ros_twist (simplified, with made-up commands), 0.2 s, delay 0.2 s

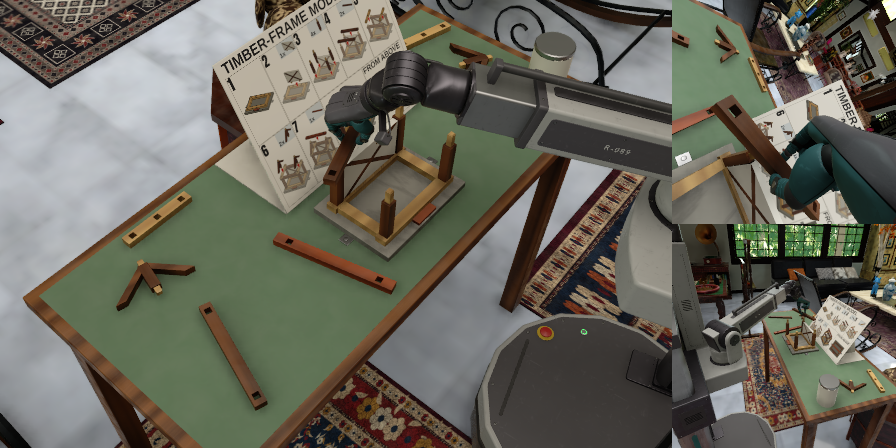R 668 170 208, -1 -28 -96, 99 12 -5, 3, tips 15 30 121, 15 65 122, 7 32 71, -8 28 64, -17 31 57. Base. Camera 258 1084 1188, 27 -57 -78, -90 -44 0

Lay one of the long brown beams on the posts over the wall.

twist: {linear: {x: -0.022, y: -0.136, z: 0.002}, angular: {x: -0.01, y: -0.11, z: -0.58}}
gripper: {position: 0.000}
thumb: {thumb_x: 0.000, thumb_y: 0.000, thumb_z: 0.000}
index: {index_x: 0.000, index_y: 0.000, index_z: 0.000}
middle: {middle_x: 0.000, middle_y: 0.000, middle_z: 0.000}
ring: {ring_x: 0.000, ring_y: 0.000, ring_z: 0.000}
little: {little_x: 0.000, little_y: 0.000, little_z: 0.000}
cmd_vel: {linear: {x: 0.000, y: 0.000}, angular: {z: 0.00}}
